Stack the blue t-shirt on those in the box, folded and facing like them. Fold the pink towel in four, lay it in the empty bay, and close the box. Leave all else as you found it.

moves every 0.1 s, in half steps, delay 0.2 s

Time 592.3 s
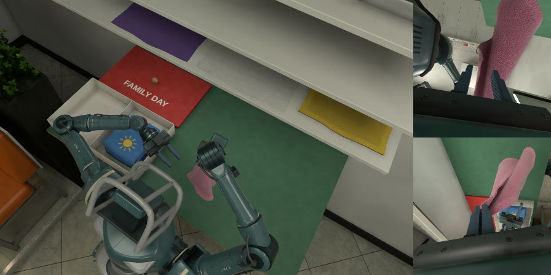C560 R521730370511585551454550427003e551722287 L487785381570524433569500572034e373780418

L522508479
L514504486
hold
L501500499
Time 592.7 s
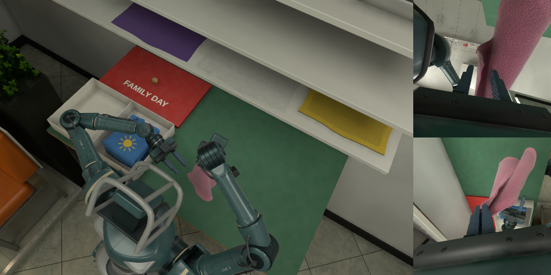C560 R521731370511585551454550427003e551722287 L493787375570525433569500572034e380777423

hold
hold
hold
hold
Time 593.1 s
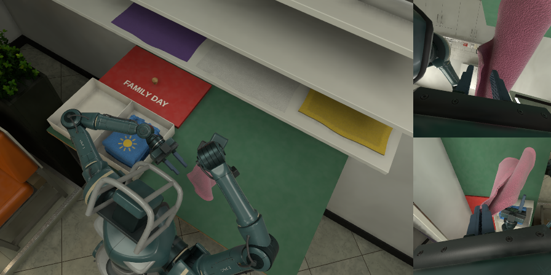C560 R521731370511585551454550427003e551722287 L494787375570525433569500572034e381777423

hold
hold
hold
hold
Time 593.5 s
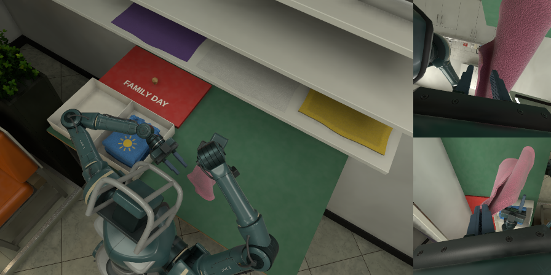C560 R521731370511585551454550427003e551722287 L494787375570525433569500572034e381777423

hold
hold
hold
hold
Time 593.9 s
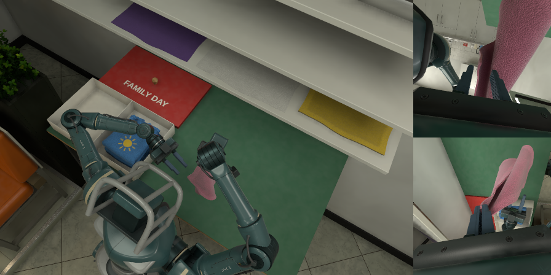C560 R521730370511585551454550427003e551722287 L494787375570525433569500572034e381777423

hold
hold
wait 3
L509502489
L519504479499500499496e525508515
